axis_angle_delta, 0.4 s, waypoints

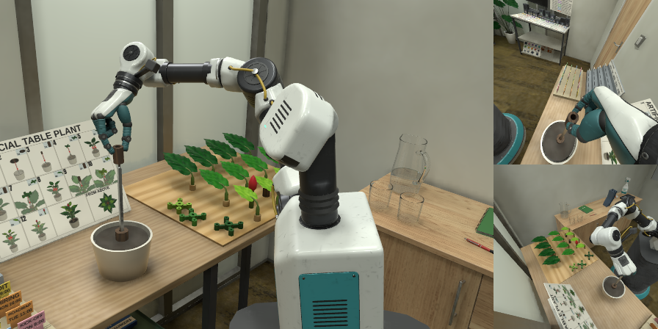R 490 -361 338, -24 26 -94, 74 67 -1, 9, tips 17 31 124, 16 63 125, 7 46 63, -10 43 56, -22 42 51. Base. Camera 146 793 823, 3 -92 -40, -100 -6 6

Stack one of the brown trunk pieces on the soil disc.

position: 0.0 0.0 -0.9; gripper: 0.0; thumb: 0.3 2.3 -0.8; index: 0.2 -2.1 -0.8; middle: 0.0 -0.1 0.1; ring: 0.0 -0.1 0.0; little: 0.1 0.0 0.0
base: 0.0 0.0 0.0
